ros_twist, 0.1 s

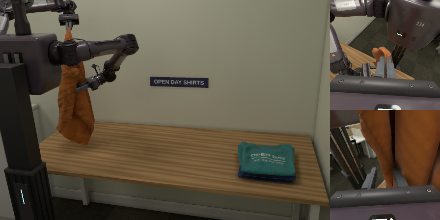R 350 -65 422, -62 74 -26, 77 64 0, 39. L 416 -23 749, -74 -32 -59, -39 92 0, 3. Base. Camera -1321 -1099 938, 90 27 -33, 27 -96 -5

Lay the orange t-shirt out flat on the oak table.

right_twist: {linear: {x: -0.013, y: 0.009, z: -0.006}, angular: {x: 0.00, y: 0.00, z: 0.00}}
right_gripper: {position: 0.039}
left_twist: {linear: {x: 0.000, y: 0.000, z: 0.000}, angular: {x: 0.00, y: 0.00, z: 0.00}}
left_gripper: {position: 0.003}
cmd_vel: {linear: {x: 0.000, y: 0.000}, angular: {z: 0.00}}
